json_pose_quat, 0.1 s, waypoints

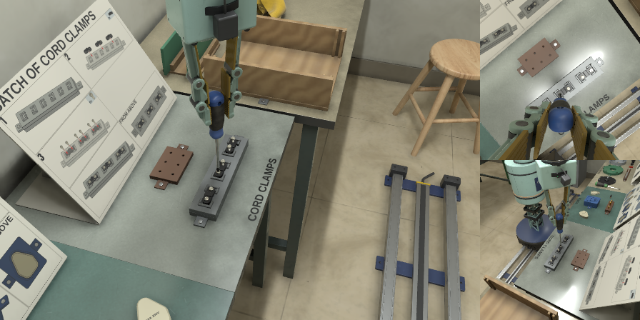R 624 -572 211, 0 -1 -100, -72 -69 1, 32. Camera 394 28 726, 21 -67 -71, -96 -29 0
{"arm": {"position": [0.624, -0.572, 0.211], "rotation": [0.003, 0.921, -0.391, 0.001], "gripper": 0.032}}

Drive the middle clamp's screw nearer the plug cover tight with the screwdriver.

{"arm": {"position": [0.624, -0.571, 0.206], "rotation": [0.001, 0.874, -0.486, 0.002], "gripper": 0.000}}
